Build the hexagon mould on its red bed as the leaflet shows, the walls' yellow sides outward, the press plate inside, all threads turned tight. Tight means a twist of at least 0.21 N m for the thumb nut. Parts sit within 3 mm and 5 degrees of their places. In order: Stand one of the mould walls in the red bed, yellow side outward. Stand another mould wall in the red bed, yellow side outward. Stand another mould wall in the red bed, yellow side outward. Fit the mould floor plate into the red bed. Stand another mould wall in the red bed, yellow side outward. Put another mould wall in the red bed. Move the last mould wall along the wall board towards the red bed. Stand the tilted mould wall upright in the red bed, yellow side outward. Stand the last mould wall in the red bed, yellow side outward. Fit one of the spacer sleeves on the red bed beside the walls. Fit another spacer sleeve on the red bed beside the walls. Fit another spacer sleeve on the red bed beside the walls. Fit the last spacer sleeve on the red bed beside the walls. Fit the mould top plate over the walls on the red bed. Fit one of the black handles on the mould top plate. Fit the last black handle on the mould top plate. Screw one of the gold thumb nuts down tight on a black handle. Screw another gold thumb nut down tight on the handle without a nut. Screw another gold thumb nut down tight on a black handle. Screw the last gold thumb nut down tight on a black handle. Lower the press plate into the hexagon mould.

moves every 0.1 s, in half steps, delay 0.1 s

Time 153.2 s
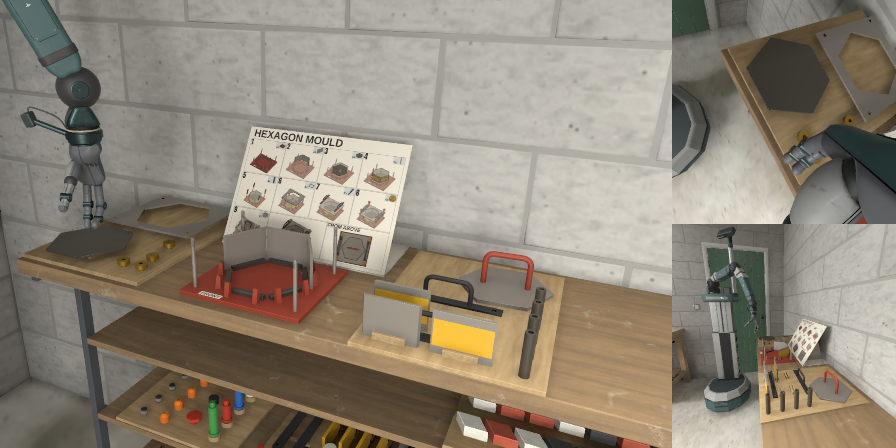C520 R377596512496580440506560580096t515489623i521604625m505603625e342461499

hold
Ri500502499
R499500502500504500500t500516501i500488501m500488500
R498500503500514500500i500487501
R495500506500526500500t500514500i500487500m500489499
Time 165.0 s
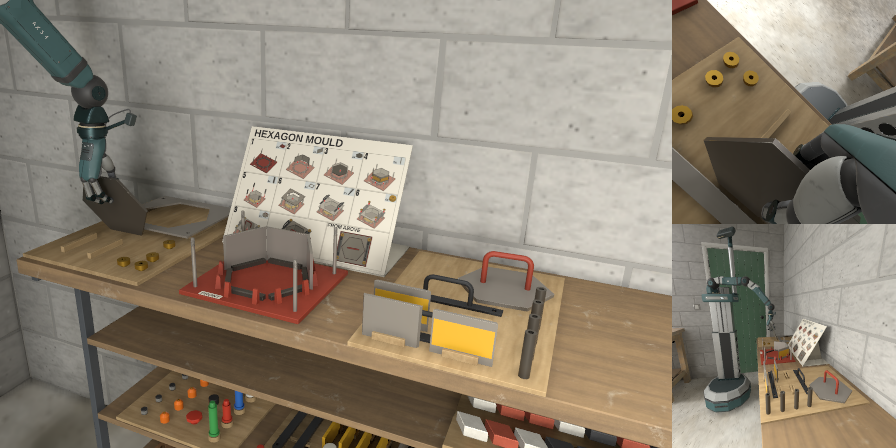C520 R367607582521583552467556424016t515538625i521569626m504570626e323485528

Rt500502499i500497499m500498499
Rt501506497i500493498m500496499
Rt501513494i500489497m500494498
Rt502519492i500485496m500492498
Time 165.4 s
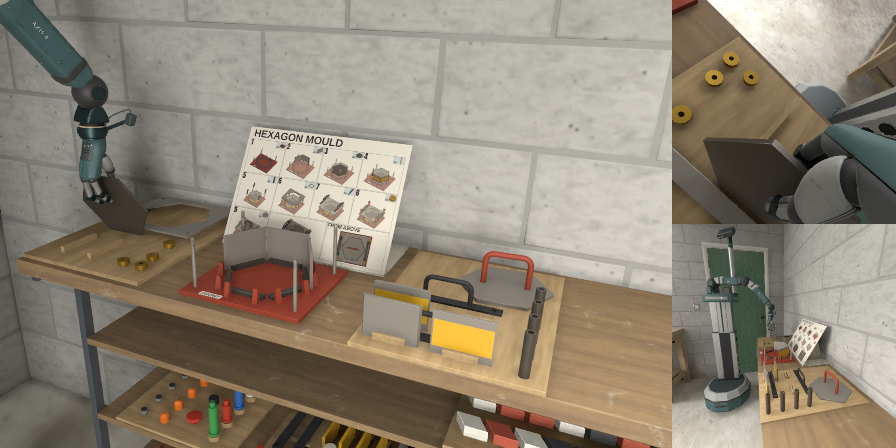C520 R367607582521583552467556424005t516546622i521566625m504567625e323485528

Ri500486496
R500498500m500494498
hold
R498502496505500496500i499487496
R496504489512502491500
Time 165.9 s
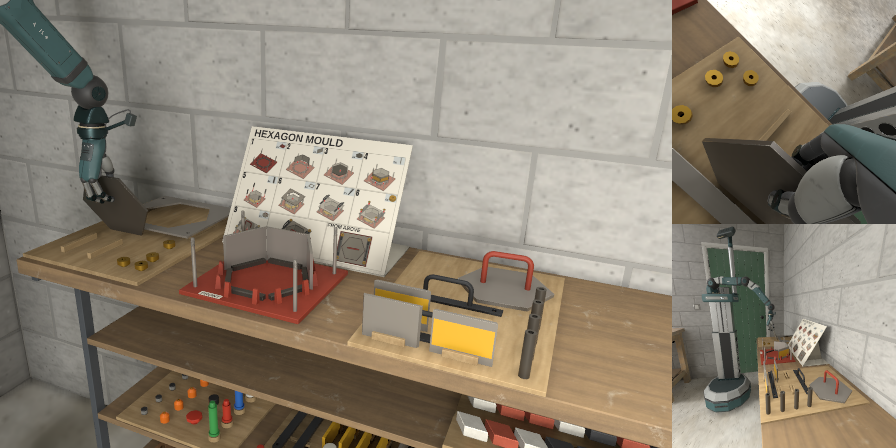C520 R367607582521583552467556424002t516548622i522565625m504566625e323484528

R489508479518504486500
R486512472523506483500
R486514469526506479500
R484512468529506479500
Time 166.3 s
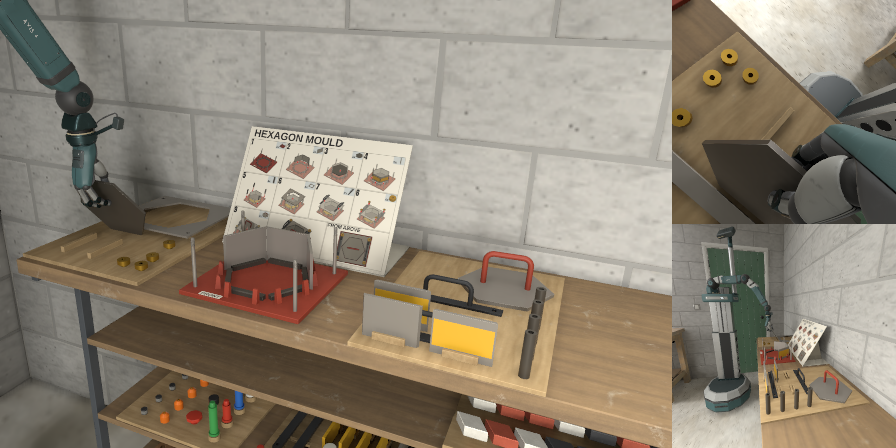C520 R365609578531573562471569433002t516548622i521565625m504566625e323477527

R483510467529506479500
R483512467529506479500
R486516469529504479500
R486520472529504479500
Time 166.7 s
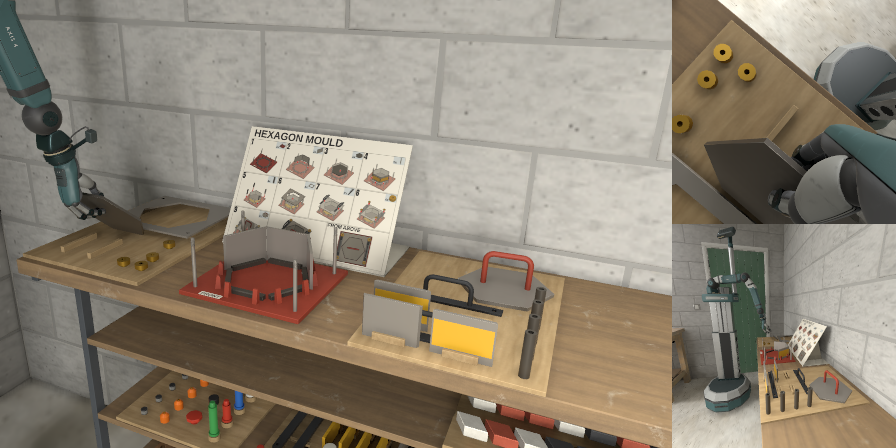C520 R362612572543554573480584450002t516549622i521566625m504566625e324477527

R488518473527504481500
R488516476524504481500
R492512481519502484500
R494508485514502488500t501511494i499485495
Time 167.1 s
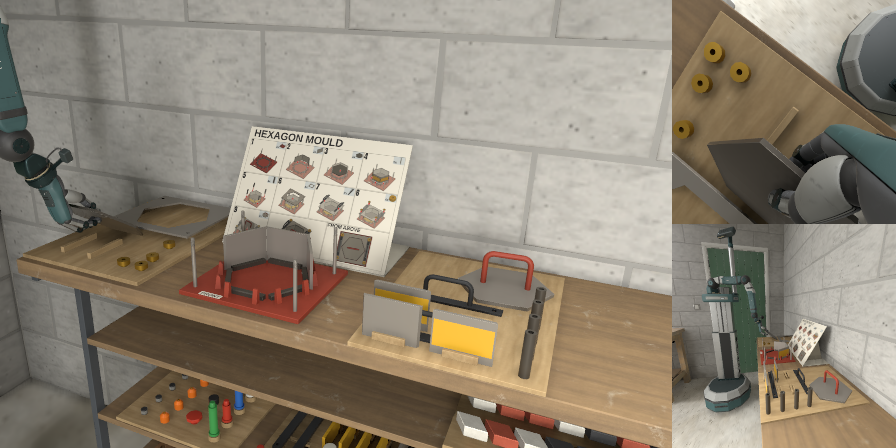C520 R360616568550534579491594466002t516549622i521566625m504566625e325485527

R496502492
hold
R500496497501500498500
hold
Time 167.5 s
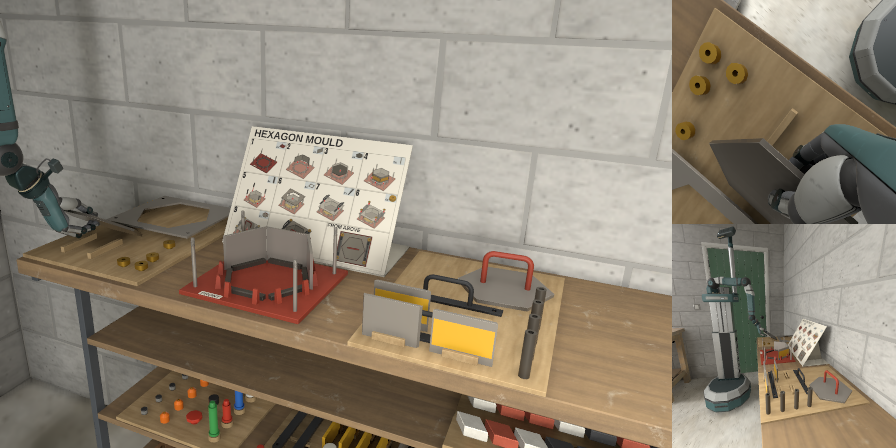C520 R360617567552528581494595470003t516548621i520566625m504566625e325487527

hold
Rt501515493i500482494m501493498
R498494499t503525485i500475490m501489496
R498482499t503526484i499474489
R500470497t503526484i498473489m500488496
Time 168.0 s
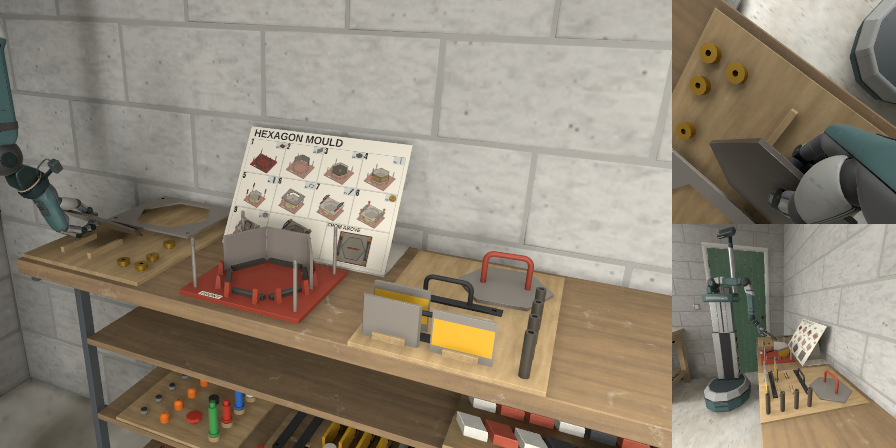C520 R360616567552528581494595470002t516549621i521565625m505566625e325486527

R500460497
R500454500t505527484
R497446500
R497436500
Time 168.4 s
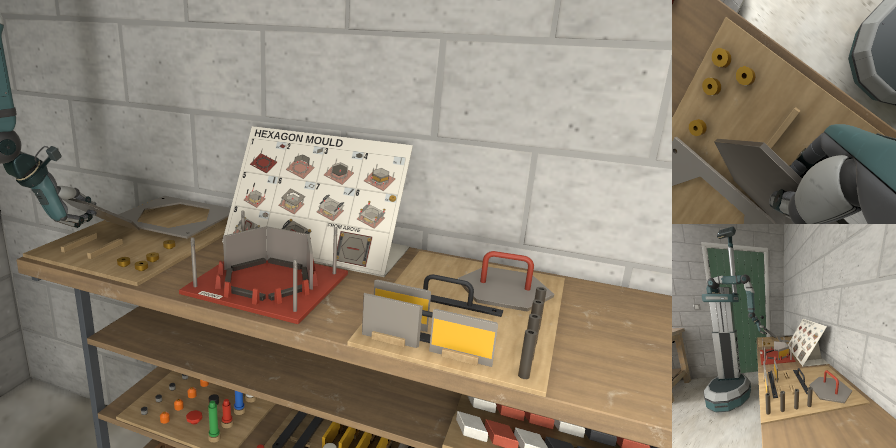C520 R360608566552529581494595470002t514548622i515565624m503565625e324478526

R497422500
R498408499
R498406499
R497414500
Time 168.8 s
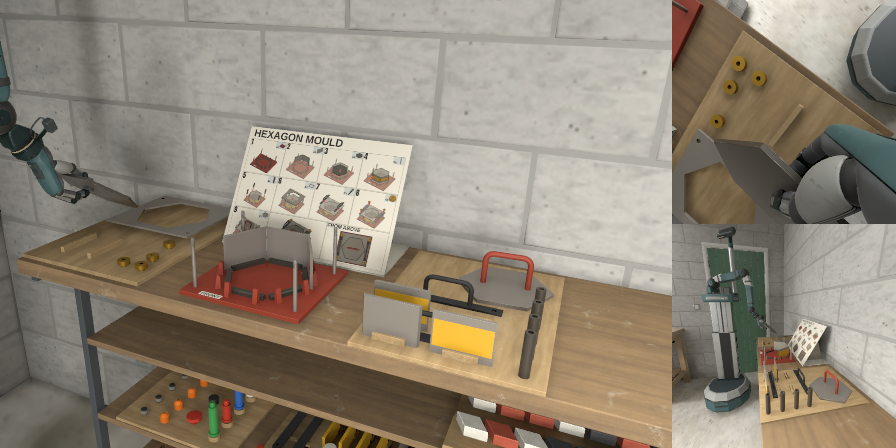C520 R360591566552529580494595470002t514548622i516565624m504565625e322462523

R497432500
R497452500
R497474500
R497488500
